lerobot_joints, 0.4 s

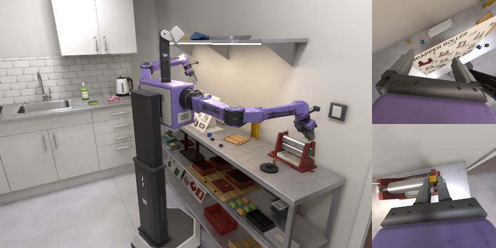R joints 100 105 82 81 75 67 -29, 430 -731 198, 55 -15 -82, -26 -97 0, 21. L joints 128 55 61 78 -29 -87 171, 611 312 354, 30 -38 -88, -78 -62 0, 94. Torso joints 821. Base. Camera -835 -1153 691, 63 70 -33, 74 -68 -2
{"right_j1.pos": 100.3, "right_j2.pos": 105.3, "right_j3.pos": 81.9, "right_j4.pos": 80.8, "right_j5.pos": 74.7, "right_j6.pos": 67.0, "right_j7.pos": -29.5, "right_grip.pos": 22, "left_j1.pos": 128.3, "left_j2.pos": 55.1, "left_j3.pos": 60.8, "left_j4.pos": 77.6, "left_j5.pos": -28.8, "left_j6.pos": -87.4, "left_j7.pos": 171.2, "left_grip.pos": 100, "t1.pos": 821.0, "forward.pos": 0.0, "left.pos": 0.0, "turn_left.pos": 0.0}

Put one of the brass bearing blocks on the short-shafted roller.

{"right_j1.pos": 100.4, "right_j2.pos": 105.3, "right_j3.pos": 80.5, "right_j4.pos": 80.5, "right_j5.pos": 75.4, "right_j6.pos": 65.4, "right_j7.pos": -29.1, "right_grip.pos": 0, "left_j1.pos": 128.3, "left_j2.pos": 55.1, "left_j3.pos": 60.8, "left_j4.pos": 77.6, "left_j5.pos": -28.8, "left_j6.pos": -87.5, "left_j7.pos": 171.2, "left_grip.pos": 100, "t1.pos": 821.1, "forward.pos": 0.0, "left.pos": 0.0, "turn_left.pos": 0.0}
